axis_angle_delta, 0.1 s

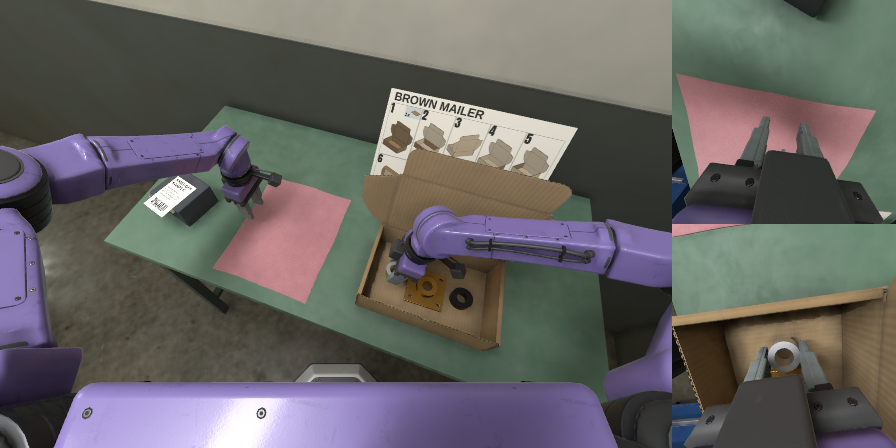R 387 -143 866, 6 20 -98, 95 -30 -1, 41. L 561 223 880, 0 0 -100, 93 -36 0, 40. Base. Head 0 58. Camera 119 0 1514, 52 0 -85, 0 -100 0

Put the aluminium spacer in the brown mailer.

right position: -0.1 0.0 -2.3; rotation: 0.19 -0.98 0.05 0.2; gripper: 0.1
left position: 0.0 0.0 0.0
base: 0.0 0.0 0.0
